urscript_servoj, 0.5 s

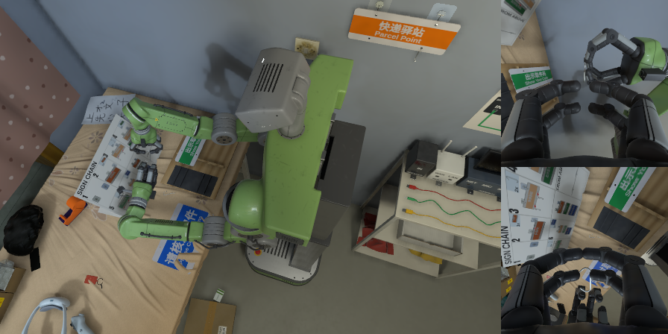R joints -19 22 63 39 125 143 -62, 613 -4 346, 19 10 -98, -88 -42 -22, 0, tips 18 -8 130, 18 5 130, -18 15 131, -18 -15 131. L joints 14 -8 66 42 122 -115 123, 565 62 350, 20 -97 -11, -21 -16 97, 11, tips 18 14 131, 18 -13 131, -18 -13 131, -18 14 131. Torso joints 754. Base. Camera -43 409 1416, 19 -38 -90, -95 -31 -7
servoj([-0.3345, 0.3854, 1.0930, 0.6752, 2.1902, 2.5039, -1.0861]) # right
rq_move(255) # right
set_thumb([0.018, -0.008, 0.130]) # right
set_index([0.018, 0.005, 0.130]) # right
set_middle([-0.018, 0.015, 0.131]) # right
set_ring([-0.018, -0.015, 0.131]) # right
servoj([0.2464, -0.1390, 1.1475, 0.7297, 2.1263, -1.9994, 2.1552]) # left
rq_move(234) # left
set_thumb([0.018, 0.014, 0.131]) # left
set_index([0.018, -0.013, 0.131]) # left
set_middle([-0.018, -0.013, 0.131]) # left
set_ring([-0.018, 0.014, 0.131]) # left
set_torso([0.754])
set_base([0.000, 0.000, 0.0000])

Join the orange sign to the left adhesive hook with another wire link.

set_thumb([0.018, -0.007, 0.130]) # right
set_index([0.018, 0.002, 0.129]) # right
set_middle([-0.018, 0.011, 0.129]) # right
set_ring([-0.018, -0.010, 0.129]) # right
servoj([0.1935, -0.1394, 1.1412, 0.7412, 2.0721, -1.9274, 2.1274]) # left
set_index([0.018, -0.014, 0.131]) # left
set_ring([-0.018, 0.013, 0.131]) # left
set_base([0.000, 0.000, 0.0002])
